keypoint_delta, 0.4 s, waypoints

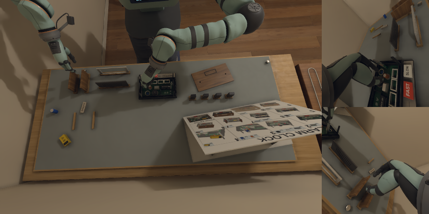R -383 538 327, 0 100 0, 14 0 -99, 18, tips 13 18 104, 13 61 105, 5 36 62. L -79 610 275, 0 100 -1, 67 1 74, 9, tips 13 -24 104, 13 -54 105, 5 -36 62. Base. Camera 682, -5 96 26, 100 5 0

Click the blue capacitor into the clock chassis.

R475485472499500504501501495t500500500i500501500m500500500 L518457506502500504500500494t500500500i500500500m500500500 B500500500
